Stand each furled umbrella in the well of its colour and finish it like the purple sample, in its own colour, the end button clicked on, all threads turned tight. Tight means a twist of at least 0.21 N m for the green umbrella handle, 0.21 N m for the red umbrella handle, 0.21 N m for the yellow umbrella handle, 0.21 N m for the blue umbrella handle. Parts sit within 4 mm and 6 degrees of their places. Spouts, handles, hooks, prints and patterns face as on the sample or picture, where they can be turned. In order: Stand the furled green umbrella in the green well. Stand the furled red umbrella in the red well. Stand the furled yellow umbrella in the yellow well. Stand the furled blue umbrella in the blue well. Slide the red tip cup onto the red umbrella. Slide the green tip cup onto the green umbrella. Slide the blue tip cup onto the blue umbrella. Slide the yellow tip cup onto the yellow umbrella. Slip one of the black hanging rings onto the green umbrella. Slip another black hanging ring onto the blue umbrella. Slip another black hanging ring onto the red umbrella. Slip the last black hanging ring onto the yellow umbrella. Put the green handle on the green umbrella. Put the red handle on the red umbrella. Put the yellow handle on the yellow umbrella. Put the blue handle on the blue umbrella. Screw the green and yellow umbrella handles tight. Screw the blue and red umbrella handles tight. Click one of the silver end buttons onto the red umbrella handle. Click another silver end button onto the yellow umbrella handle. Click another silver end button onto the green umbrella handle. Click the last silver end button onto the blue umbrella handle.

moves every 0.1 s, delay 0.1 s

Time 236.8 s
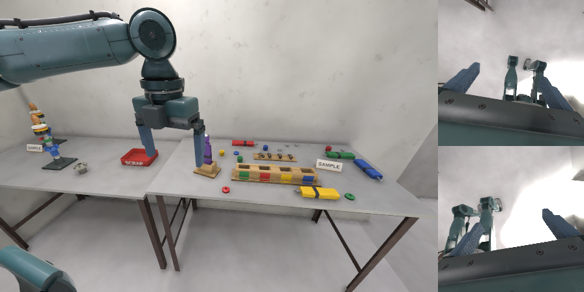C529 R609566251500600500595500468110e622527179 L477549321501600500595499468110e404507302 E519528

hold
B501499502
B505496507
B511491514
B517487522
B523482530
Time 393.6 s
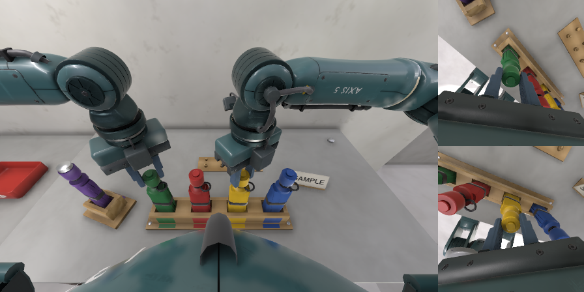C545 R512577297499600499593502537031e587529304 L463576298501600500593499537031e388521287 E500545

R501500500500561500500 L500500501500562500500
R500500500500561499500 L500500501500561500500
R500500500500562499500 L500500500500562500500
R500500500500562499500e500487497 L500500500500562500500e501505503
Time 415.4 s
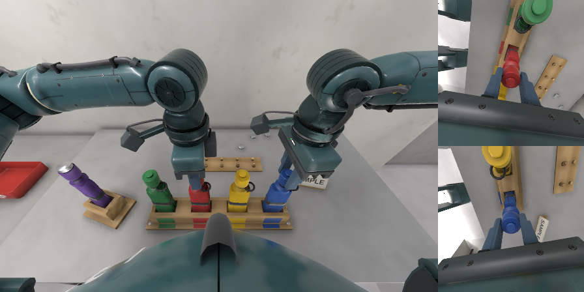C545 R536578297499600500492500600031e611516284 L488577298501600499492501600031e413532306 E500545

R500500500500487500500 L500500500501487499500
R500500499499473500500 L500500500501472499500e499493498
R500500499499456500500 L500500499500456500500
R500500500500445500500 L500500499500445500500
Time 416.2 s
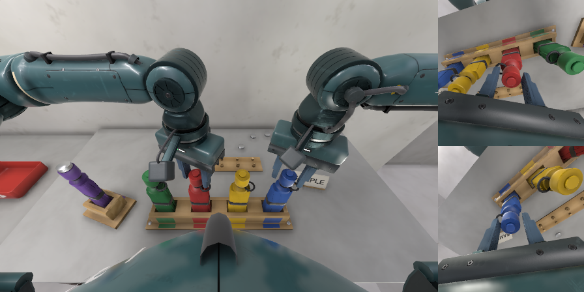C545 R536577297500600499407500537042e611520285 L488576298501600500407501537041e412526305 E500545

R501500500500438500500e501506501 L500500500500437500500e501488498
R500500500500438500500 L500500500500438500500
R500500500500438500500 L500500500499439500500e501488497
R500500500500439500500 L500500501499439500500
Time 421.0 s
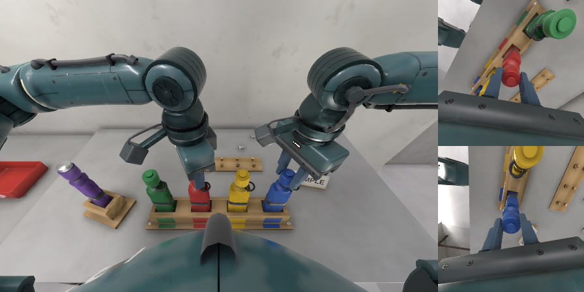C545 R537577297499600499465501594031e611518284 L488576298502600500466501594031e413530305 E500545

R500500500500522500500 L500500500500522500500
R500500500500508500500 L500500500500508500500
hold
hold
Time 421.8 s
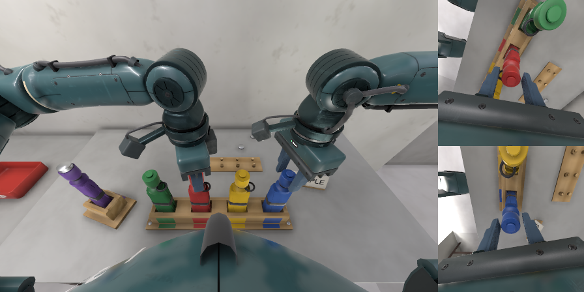C545 R537578297500600499466501594042e611517284 L488576298502600500466501594042e413531305 E500545

R500500500500440500500 L501500500500440500500
R500500499500438500500e502506501 L500499500500438500500
R500499500500439500500 L500500500500439500500
R500500500500439500500 L500500500500439500500e500487497
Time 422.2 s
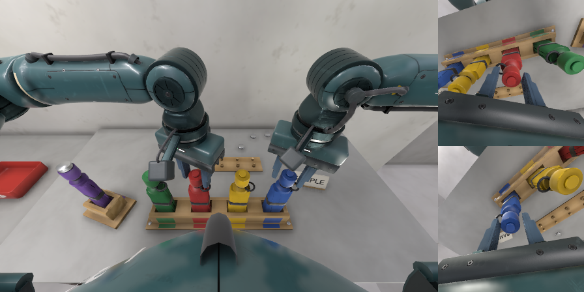C545 R537578297500600500407500536042e611520285 L488576298501600500407501536042e413527305 E500545

R500500500500438500500 L500500500500438500500
R501500500500438500500e501507501 L501499500500438500500
R501500500500438500500 L501500500499438500500
R500500500500438500500 L501500500499438500500
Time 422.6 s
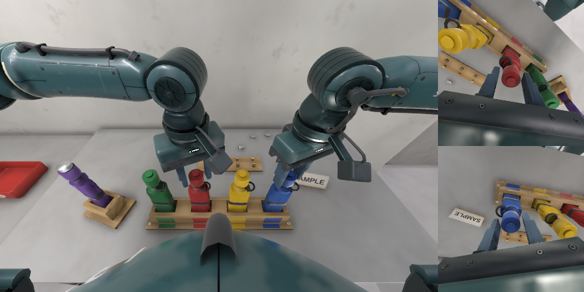C545 R537577297500600500413500451042e611523286 L488576298501600500413501451042e412522304 E500545

R500500500500439500500e500506501 L500500501500439500500e500488497
R500500500500438500500 L500500501500438500500
R500500500500438500500 L500500500500438500500e500485495
R500500500499438500500 L500500500500438500500
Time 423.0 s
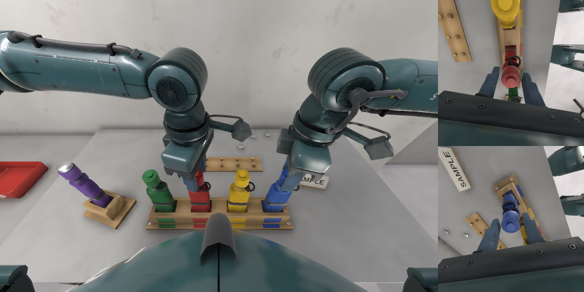C545 R537577297499600500481500402042e612526287 L489576298501600499481500402042e413518303 E500545

R500499500500438500500e500504501 L500499500500438501500
R500500500500438500500 L499500500499438500500
R500500500500439500500 L500500500500439500500e501486495
R500500500499439500500 L500500500500439500500
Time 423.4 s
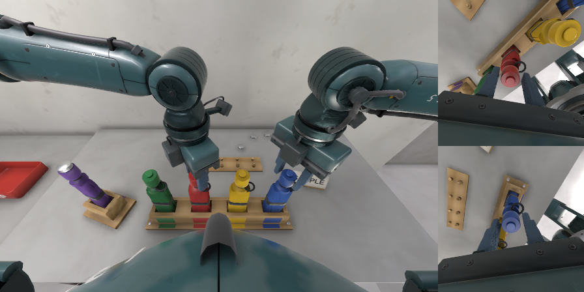C545 R537577297499600500564500423042e612529287 L488576298501600499564499423042e413513301 E500545

R500500500500439500500 L500499500500439500500e502484493
R500500500500438500500 L499500500500438500500
R500500500500437500500e499504502 L500500500500438500500e503483492
R500500501500438500500 L500500500500439500500
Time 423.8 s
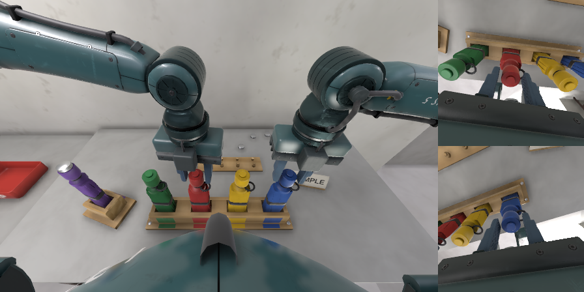C545 R537577297499600499600501500042e611532288 L488576298501600500600499500042e414506298 E500545

R500500501500439500500 L500500500500439500500
R499500500500440500500e499505502 L499500500500440500500e504483491
R500500500500449500500 L500500500500449500500
R500500500500463500484 L500499499500463500484
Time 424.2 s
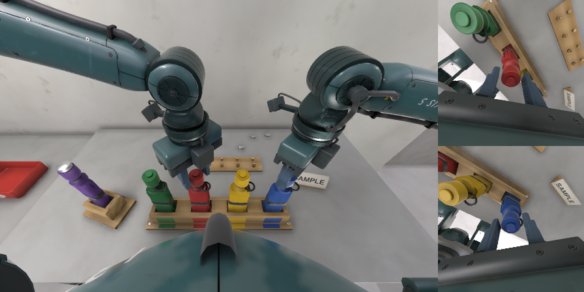C545 R536577297499600499566501575042e611534289 L488576298501600500566499575042e415500295 E500545

R500500500500492500500 L500500500500491500500
R500500500500520500500 L500500500500519500500
R500500500500543500500 L500500500500543500500e496512507
R500500500500555500500 L500500500500555500500
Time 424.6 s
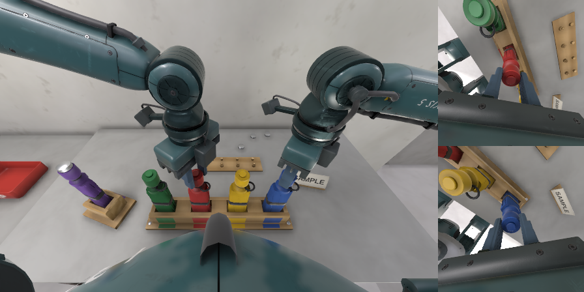C545 R537577297499600499565501576031e611535289 L488576298501600500565500576031e416498294 E500545

R500500500500560500500e501491498 L500500501500561500500e495516508
R500500500500561500500 L500500501500562499500
R500500500500562500500 L501500501500561499500
R500500500500562500500 L501500500500562500500e498515507
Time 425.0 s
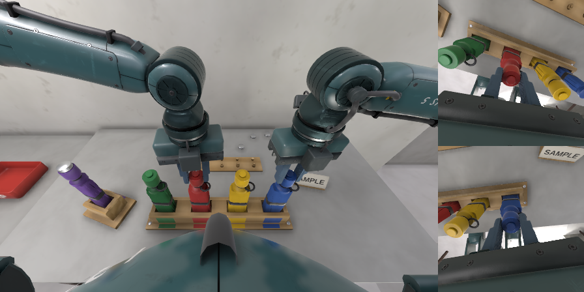C545 R537577297499600499600501501031e611532289 L488576298501600499600499500031e414505297 E500545

R501500500500561500500 L501500500500562500500
R501500500500561500500e502492497 L501500500500561499500e498513505
R500500500500561500500 L500500500500561499500
R500500499500562500500 L500500500500562499500
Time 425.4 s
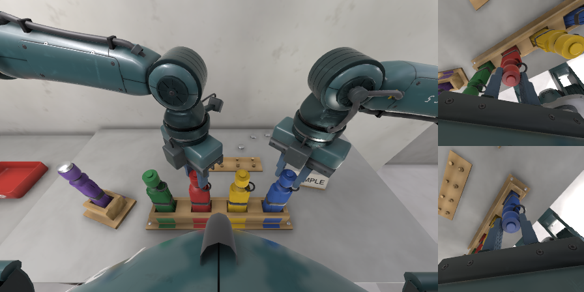C545 R537577297499600499565500424031e612530288 L488576298501600499564499424031e413511300 E500545

R500500499500562500500e500492498 L501500499500562500500e499514505
R500500500500561500500 L501500499500561500500
R500500500500561500500 L500500499500561500500e500510503
R500500500500562500500 L500501500499561500500
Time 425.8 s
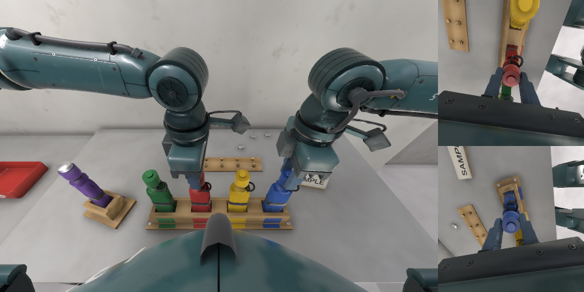C545 R537577297499600499482499402031e612527287 L488576298501600500482500402031e413517302 E500545

R499500500500562500500 L500501500499561500500
R499500500500562500500e499491499 L500500499499562500500e500512503
R500500500500562500500 L500500499500562500500
R500500500500561500500 L500500499500561500500
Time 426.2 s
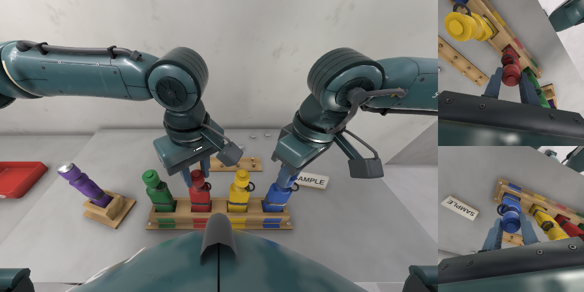C545 R537578297499600500408499461031e612523286 L488576298501600500408501461031e413523304 E500545

R500500500500561500500e499491498 L500500500499561500500e499510502
R499500500500561500500 L499501500499562500500
R499500500500561500500 L499500500500561500500
R500500500500561500500 L499500500500561500500
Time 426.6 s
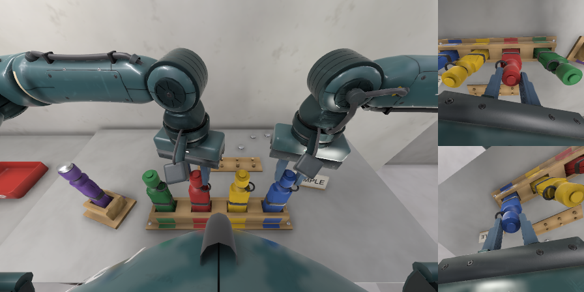C545 R536578297499600500407500536031e611521285 L488576298501600500407501536031e413526305 E500545

R500500501500561500500e499491497 L500500500500561500500e501508501
R500500501500560500500 L500500500500560500500
R500500500500551500500 L500500500500551500500
R500500500500539500500 L500500500500539500500
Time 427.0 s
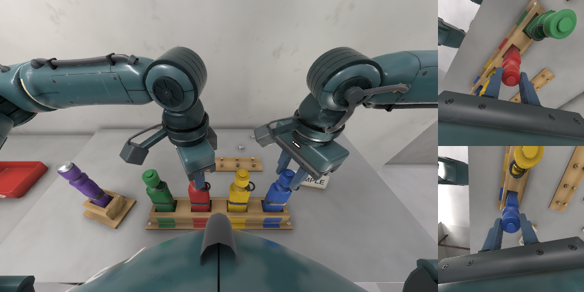C545 R537577297500600499465501594031e611517284 L488576298501600500466500594031e413530305 E500545

R500500500500522500500 L500500500500522500500
hold
R500500500500501500500
L500500500500500500500
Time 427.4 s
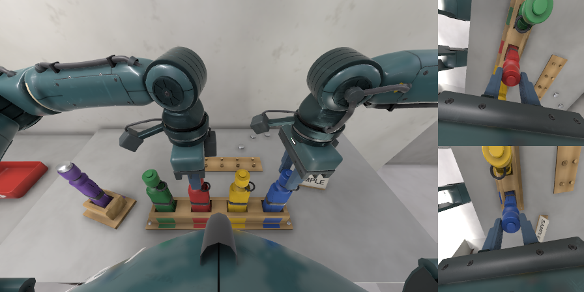C545 R537577297500600499492501600031e611516284 L488576298501600500492500600031e413532306 E500545

R500500500500498500511 L500500500500498500511
R500500500500486500500 L500500500500487500500
R500500500500472500500 L500500500500472500500e500493499
R500500500500457500500 L500500500500456500500
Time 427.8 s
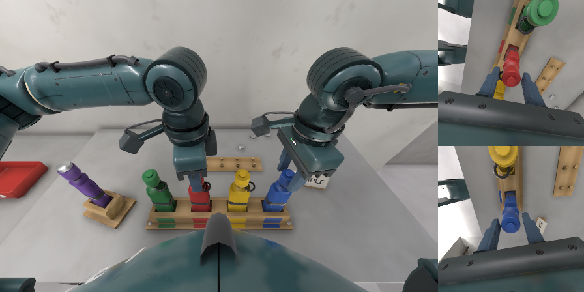C545 R537577297500600499479501598042e611516284 L488576298501600500480500598042e413532306 E500545

R500500500500446500500e501504501 L500500500500445500500
R500500500500440500500 L500501500499440500500e500491498
R500499500500438500500 L500500500500438500500
R501500500500439500500 L500499500500439500500
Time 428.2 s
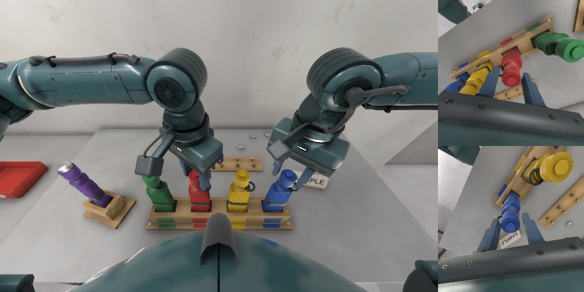C545 R536577297500600500417500556042e611519285 L488576298501600499417501556042e413529305 E500545

R501500500500439500500 L501500500500439500500e500487497
R500500499500439500500 L501500500500439500500
R500500499500439500500e500506502 L500500500500439500500
R500500500500438500500 L500500500499439500500
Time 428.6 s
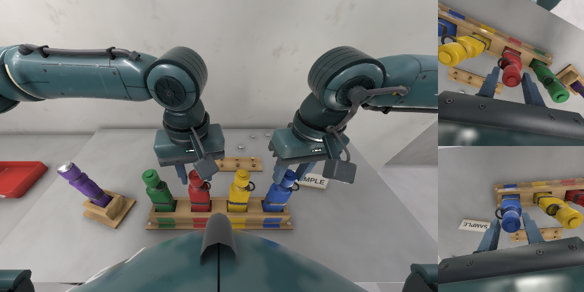C545 R537577297499600500404499472042e611522286 L488576298501600500404501472042e412524304 E500545

R500500500500439500500 L500500500500440500500
R500500500500439500500e500506501 L500500500500439500500e501489497
R501500500500439500500 L500499500500438500500
R500500500500439500500 L500499501500439500500e501487496
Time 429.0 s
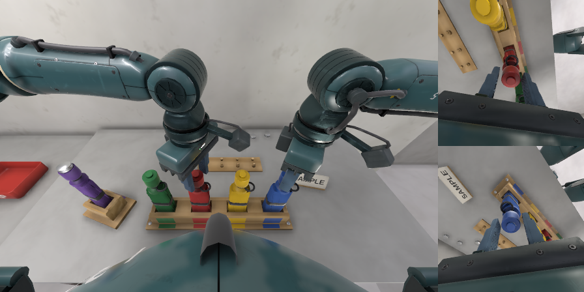C545 R537577297499600500459499409042e612525287 L488576298501600500459500409042e412520303 E500545

R500500501499439500500 L500500501500439500500
R500500501500439500500 L500500500500439500500e501486495
R500500500500440500500e500504501 L500500500500440500500
R500500500500449500500 L500500500499449500500
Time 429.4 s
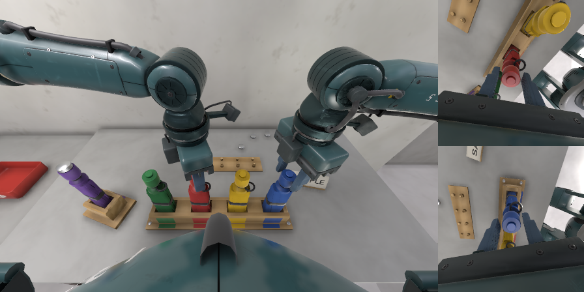C545 R537577297499600500543500410042e612528287 L488576298501600500543500410042e413514301 E500545

R500500500500464500484 L500500500499464500484
R500500500500492500500 L500500500500492500500
R500499500500519500500 L500500500500519500500
R500500500500540500500 L500500500500540500500e499506502
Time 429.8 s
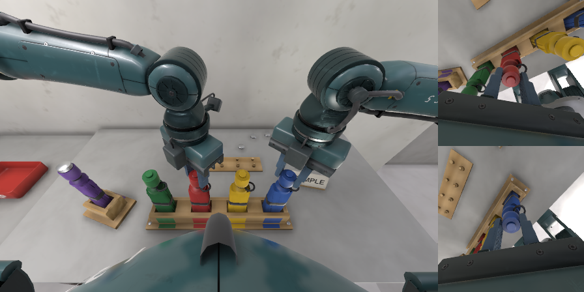C545 R537577297499600500571500430031e611530288 L488576298501600500571499430031e413511300 E500545

R500500500500550500500 L500500500500550500500
R500500499500553500500e500492498 L500500499500553500500
R500500500500554500500 L500500500500554500500
R500500500500555500500 L500500500500555500500
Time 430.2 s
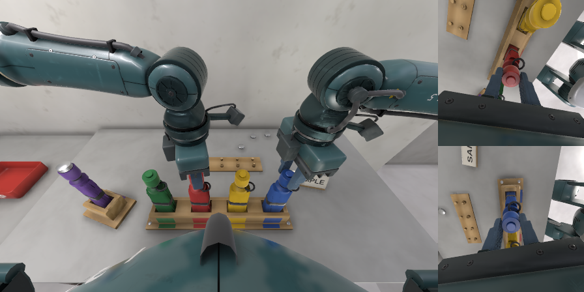C545 R537577297499600499510500401031e612528287 L488576298501600500510500401031e413515301 E500545

R500500500500555500500 L500500500500555500500
R500500500500555500500e500492498 L500500500500555499500e499508501
R499500500500554500500 L500500500500554499500
R499500500500554500500 L500500500500554500500
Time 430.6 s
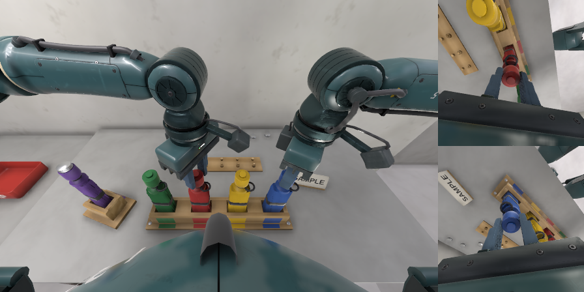C545 R537577297499600499430499428031e612524286 L488576298501600499430500428031e412520303 E500545

R499500500500554500500 L500500500500555500500
R500500500500554500500e499492498 L500500500500554499500
R500500500500554500500 L500500500500553499500
R500500500500554500500 L500500500500554499500e499507501
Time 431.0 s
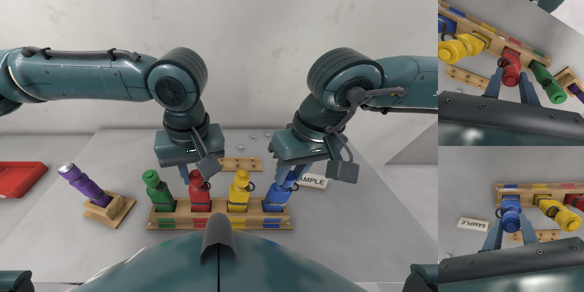C545 R537578297499600499401499488031e611523286 L488576298501600499401501488031e413525304 E500545

R500500501500553500500 L500500500500553500500
R500500501500548500500 L500500500500548500500
R500500501500538500500 L500500500500538500500
R500500500500523500500 L500500500500523500500
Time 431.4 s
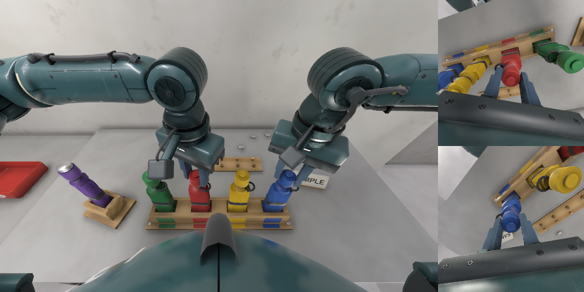C545 R537577297499600499416500554032e611520285 L488576298501600499416501554032e413528305 E500545

R500500500500510500500 L500500500500509500500
hold
hold
L500501499500504500490
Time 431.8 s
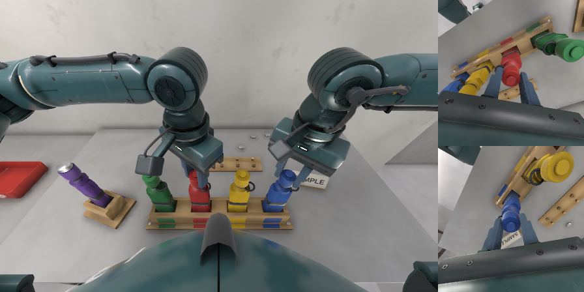C545 R537577297499600499423500564031e611520285 L488576298501600499424501565031e413529305 E500545

L500501499500507500500
L500501499500510500500
L500501500500510500500
hold
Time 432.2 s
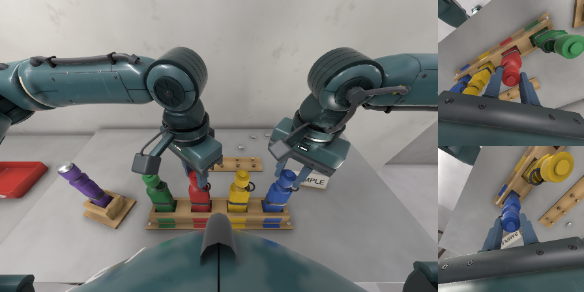C545 R537577297499600499424500564031e611520285 L488576298501600500429501570030e413529305 E500545

L500501500500504500500
hold
hold
R500500500500501500517 L500501499500502500518
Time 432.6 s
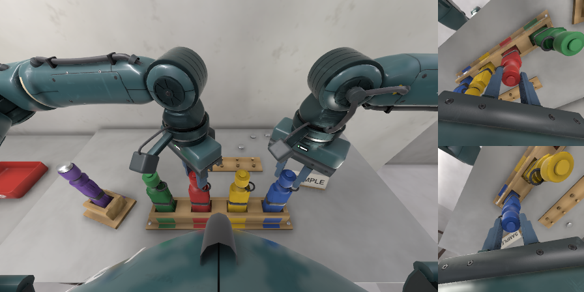C545 R537577297499600499424500564031e611520285 L488576298501600500431501573030e413529305 E500545

hold
hold
hold
hold
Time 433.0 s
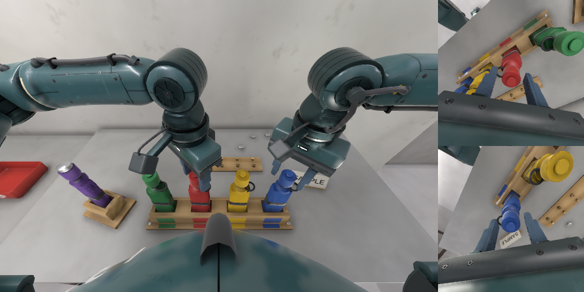C545 R537577297499600499424500565048e611520285 L488576297501600500432501574048e413530305 E500545

hold
R500499500 L500499500
R500493500e499493498 L500494500
R500486501 L500487500
R500481503500501500500 L498477500
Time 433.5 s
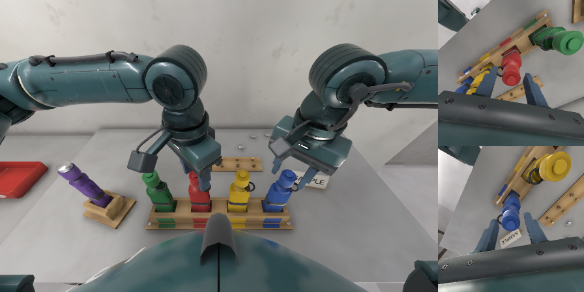C545 R537576297499600499424500565048e611519285 L488575297501600500433501574048e413529305 E500545

R500482509500504500500 L492469501e493483494
R500491528501510501500 L477468501e477483486
R500501548501515502500 L460472500
R500511560501520504500 L449479500
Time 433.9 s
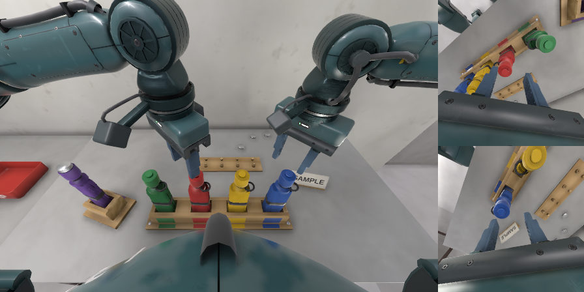C545 R537570305498600500431499572048e610516285 L482563298501600500432501574048e409523303 E500545

R500516564502524504500 L444484500
R500520565502528505500 L443490499
R500522566501530505500e484509517 L444493499
R500524565501530506500 L452496500499500500500
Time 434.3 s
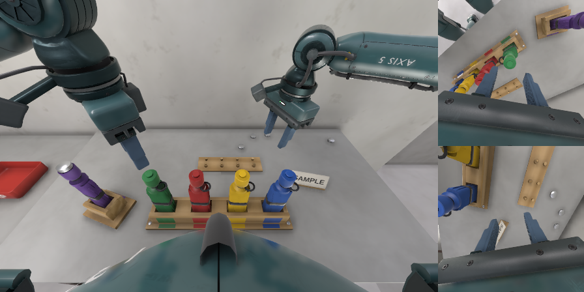C545 R537577332493600503460494592048e606521290 L459557298502600500433501574048e390525289 E500545

R500525563501530506500 L462497500
R501528562500530506500 L477499500
R500531562499530507500 L489500500
R500535560499529507500
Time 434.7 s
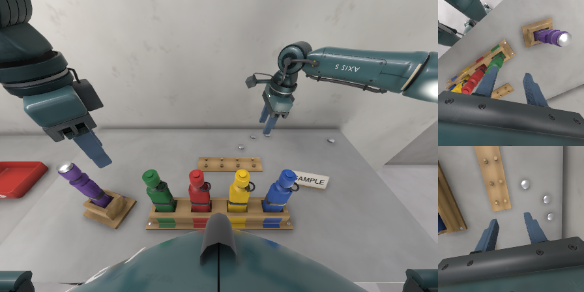C545 R537588357487599506502494600048e598526298 L446556298502600500433502574048e378529277 E500545

R500538556499528506500 L500500501
R500542550499525506500
R499545542499521506500
R499539528500515504500
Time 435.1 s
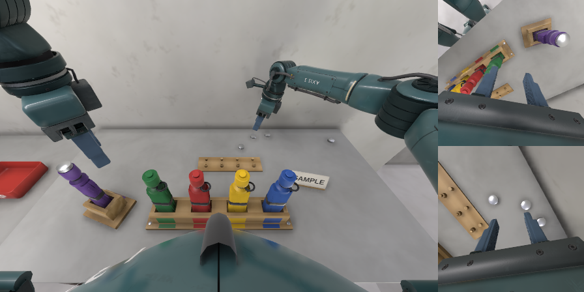C545 R537604379481598509539499592048e583537307 L445556298502600500433501574048e378529277 E500545

R499527514500509502500
R500515505501505501500
R500509502
hold
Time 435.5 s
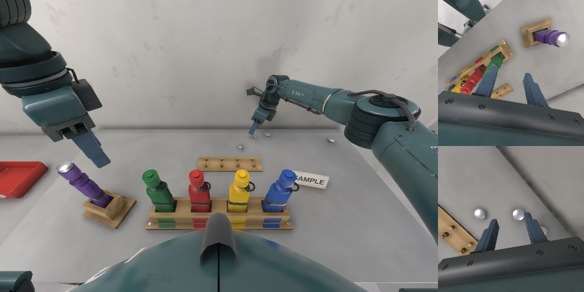C545 R537614385479597512550500587048e574546309 L445556298502600500433501574048e378529277 E500545

hold
hold
hold
R502506504
R504513508
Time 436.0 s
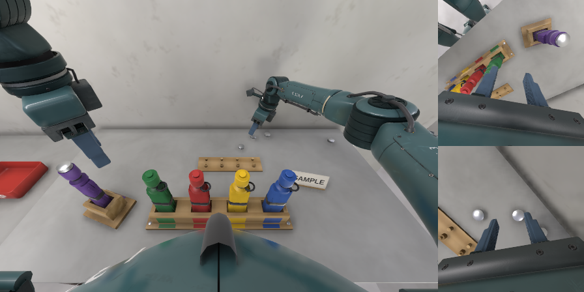C545 R537615385479597512550500587048e574546309 L445556298502600500433501574048e378529277 E500545

R503521508
R503524507
R501520504
R501513501500500500460
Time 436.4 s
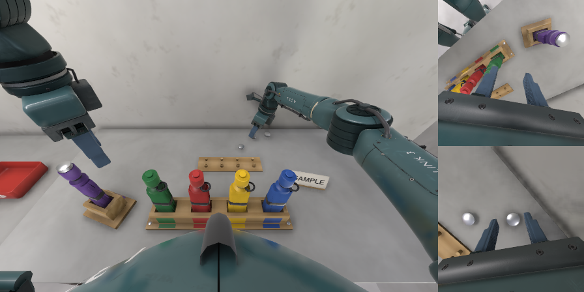C545 R538622388479597512550500587048e566552310 L445556298502600500433501574048e378529277 E500545

R500507500500500500460
R500502500500500500460
R500500500500500500465
hold
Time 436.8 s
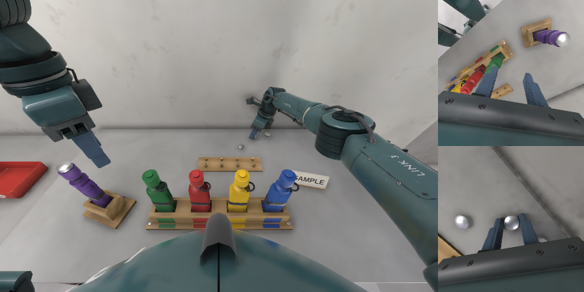C545 R538626388479597512550500587027e562554310 L445556298502600500433501574048e378529277 E500545

hold
R500499500
R500493500
R500485500500498500500
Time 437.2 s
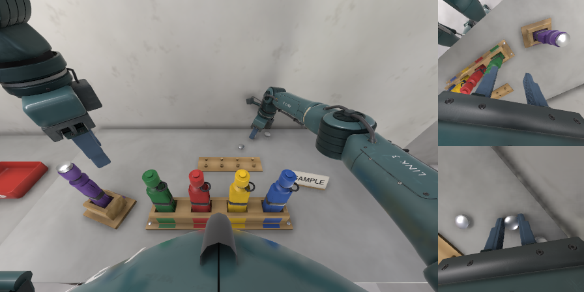C545 R538625388479597512550500587026e563554310 L445556298502600500433501574048e378529277 E500545

R497472495500495499500
R492461487500491499500
R486453475500487498500
R480452464499484498500
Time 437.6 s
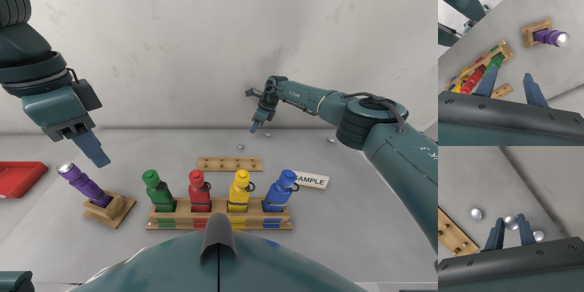C545 R536613385479597510542499591026e571547310 L445556298502600500433501574048e378529277 E500545

R476456457499481498500
R473460453499479499500
R472465451499478499500e515475493
R470467449498477499500
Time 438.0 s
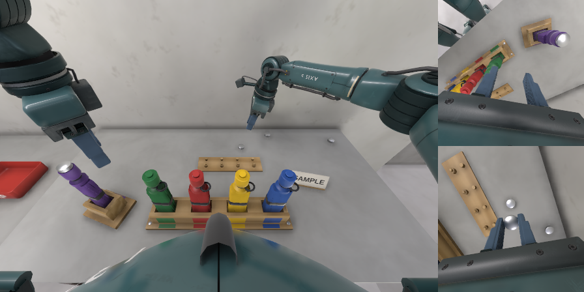C545 R526595367480598505516498599026e584535306 L445556298502600500433501574048e378529277 E500545

R470470448498476499500
R469471447498476500500
R469474447498476500500
R468475446498476501500
